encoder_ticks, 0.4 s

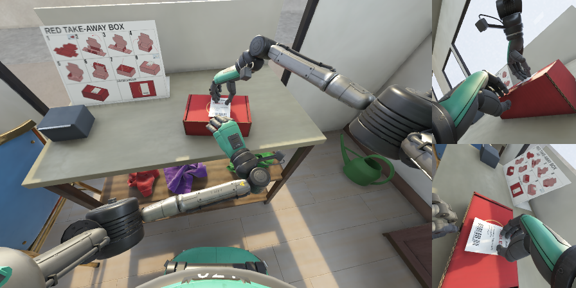R joints 84 20 -75 58 97 -60 -39, 634 -24 911, 1 2 -100, 37 93 2, 24, tips 16 30 123, 21 69 125, 4 69 125, -12 71 122, -27 73 109. L joints 39 3 -75 88 -64 -103 86, 510 -14 895, 75 39 -53, -47 -26 -85, 15, tips 15 -32 124, 21 -62 126, 4 -62 126, -13 -63 121, -28 -65 109. Torso joints 242. Base. Head 0 45. Camera 133 1 1287, 62 0 -79, 0 -100 0
3004,2280,1191,2703,3148,1364,1609,24,16,30,123,21,69,125,4,69,125,-12,71,122,-27,73,109,2496,2084,1193,3050,1322,882,3025,15,15,-32,124,21,-62,126,4,-62,126,-13,-63,121,-28,-65,109,242,0,0,2048,2049,2557

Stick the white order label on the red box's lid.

2984,2316,1185,2770,3133,1379,1642,31,15,24,125,21,70,125,4,70,125,-12,71,122,-27,73,110,2493,2071,1198,2994,1326,906,3063,16,15,-32,124,21,-62,126,4,-62,126,-13,-62,121,-28,-65,109,241,0,0,2048,2049,2557
